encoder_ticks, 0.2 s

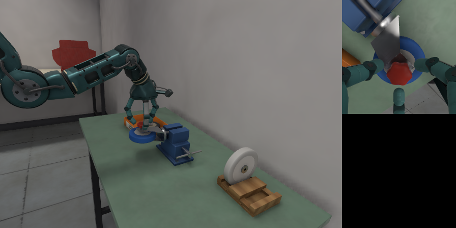R joints -13 21 91 9 -74 168, 545 121 153, 0 0 -100, -90 -43 0, 52, tips 0 -34 152, 30 17 153, -30 17 152. Torso joints 826. Base. Camera 367 -528 446, 38 85 -36, 92 -38 6
1904,2290,3089,2146,1211,3955,52,0,-34,152,30,17,153,-30,17,152,826,0,0,2048

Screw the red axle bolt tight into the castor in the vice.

1904,2302,3126,2144,1160,3963,61,0,-39,152,33,19,153,-33,19,152,826,0,0,2048
